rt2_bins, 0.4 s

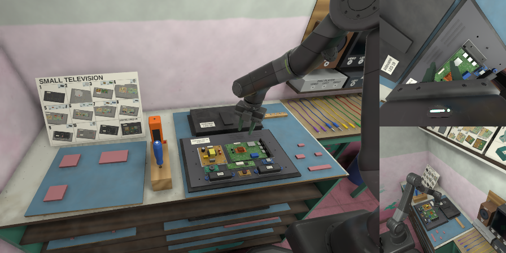R 543 125 94, 0 0 -100, -69 -72 0, 35. Base. Camera -12 459 637, 74 -12 -66, -16 -99 0

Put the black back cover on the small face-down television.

0 204 144 128 128 129 219 174 128 128 128
